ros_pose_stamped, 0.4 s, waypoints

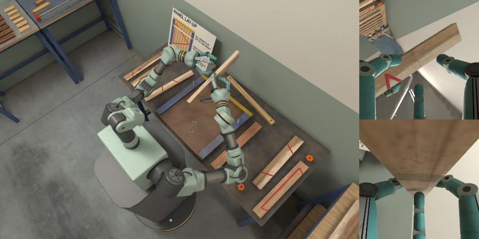R 567 27 1219, 62 78 1, 35 -29 89, 33, tips 0 -33 147, 28 17 147, -6 4 138. L 610 113 1222, 45 -89 -3, 90 44 2, 66, tips 0 41 147, 35 -21 147, -35 -21 147. Base. Camera -11 -448 2163, 26 40 -88, 75 -65 -8
right_pose: {position: {x: 0.5669, y: 0.0271, z: 1.2188}, orientation: {x: 0.379, y: 0.592, z: 0.707, w: 0.070}}
right_gripper: {position: 0.0331}
right_thumb: {thumb_x: 0.0000, thumb_y: -0.0332, thumb_z: 0.1466}
right_index: {index_x: 0.0283, index_y: 0.0167, index_z: 0.1470}
right_middle: {middle_x: -0.0065, middle_y: 0.0039, middle_z: 0.1380}
left_pose: {position: {x: 0.6097, y: 0.1128, z: 1.2220}, orientation: {x: 0.384, y: 0.608, z: -0.361, w: 0.594}}
left_gripper: {position: 0.0659}
left_thumb: {thumb_x: 0.0000, thumb_y: 0.0409, thumb_z: 0.1469}
left_index: {index_x: 0.0352, index_y: -0.0208, index_z: 0.1468}
left_middle: {middle_x: -0.0354, middle_y: -0.0208, middle_z: 0.1467}
base: {forward: 0.0000, left: 0.0000, turn_left: 0.000}

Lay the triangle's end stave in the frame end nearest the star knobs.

right_pose: {position: {x: 0.5665, y: 0.0328, z: 1.2188}, orientation: {x: 0.379, y: 0.593, z: 0.707, w: 0.070}}
right_gripper: {position: 0.0169}
right_thumb: {thumb_x: -0.0010, thumb_y: -0.0119, thumb_z: 0.1386}
right_index: {index_x: 0.0104, index_y: -0.0084, index_z: 0.1353}
right_middle: {middle_x: -0.0065, middle_y: 0.0030, middle_z: 0.1376}
left_pose: {position: {x: 0.6093, y: 0.1184, z: 1.2220}, orientation: {x: 0.384, y: 0.609, z: -0.361, w: 0.593}}
left_thumb: {thumb_x: 0.0000, thumb_y: 0.0422, thumb_z: 0.1469}
left_index: {index_x: 0.0349, index_y: -0.0207, index_z: 0.1468}
left_middle: {middle_x: -0.0351, middle_y: -0.0208, middle_z: 0.1467}
base: {forward: 0.0000, left: -0.0009, turn_left: 0.001}
